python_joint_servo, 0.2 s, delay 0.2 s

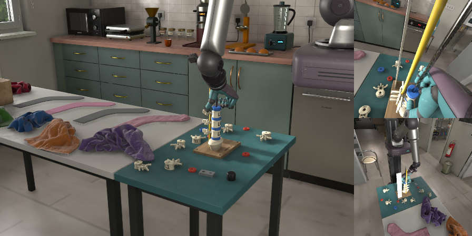R joints 1 60 10 113 98 -51 22, 439 -84 152, 32 -14 -94, -39 -92 0, 27, tips 16 17 106, 16 76 107, 7 43 70, -10 42 60, -22 41 55. Torso joints 792. Base. Camera -64 1127 561, 45 -83 -32, -88 -47 -1
arm.servo_j([0.015, 1.044, 0.183, 1.976, 1.719, -0.893, 0.391])
arm.gripper.move(0.027)
arm.move_thumb(0.016, 0.017, 0.106)
arm.move_index(0.016, 0.076, 0.107)
arm.move_middle(0.007, 0.043, 0.070)
arm.move_ring(-0.010, 0.042, 0.060)
arm.move_little(-0.022, 0.041, 0.055)
torso.move(0.792)
base.move(0.000, 0.000, 0.000)

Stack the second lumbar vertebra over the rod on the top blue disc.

arm.servo_j([0.011, 1.039, 0.181, 1.990, 1.708, -0.890, 0.402])
arm.gripper.move(0.026)
arm.move_thumb(0.016, 0.018, 0.106)
arm.move_index(0.017, 0.076, 0.108)
arm.move_middle(0.007, 0.044, 0.073)
arm.move_ring(-0.010, 0.040, 0.065)
arm.move_little(-0.021, 0.039, 0.059)
